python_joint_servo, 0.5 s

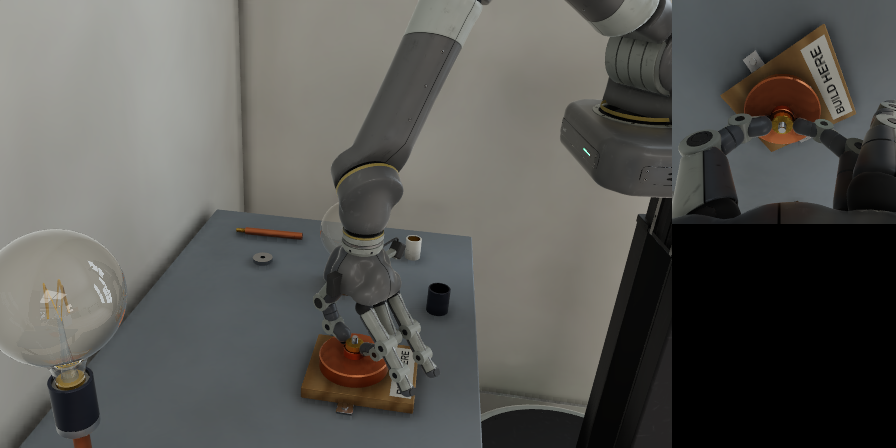R joints -32 54 -2 102 -3 28 -118, 523 268 58, 0 0 -100, -75 67 0, 25, tips 0 -27 158, 30 122 160, 0 21 161, -30 125 157. Torso joints 872. Base. Camera 542 1070 656, 2 -90 -44, -100 -4 4
arm.servo_j([-0.557, 0.935, -0.038, 1.779, -0.060, 0.494, -2.064])
arm.gripper.move(0.025)
arm.move_thumb(0.000, -0.027, 0.158)
arm.move_index(0.030, 0.122, 0.160)
arm.move_middle(0.000, 0.021, 0.161)
arm.move_ring(-0.030, 0.125, 0.157)
torso.move(0.872)
base.move(0.000, 0.000, 0.000)

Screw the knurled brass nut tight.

arm.servo_j([-0.595, 0.939, -0.086, 1.776, 0.030, 0.500, -1.881])
arm.gripper.move(0.008)
arm.move_thumb(0.000, -0.022, 0.155)
arm.move_index(0.030, 0.110, 0.168)
arm.move_middle(0.000, 0.013, 0.156)
arm.move_ring(-0.030, 0.111, 0.168)
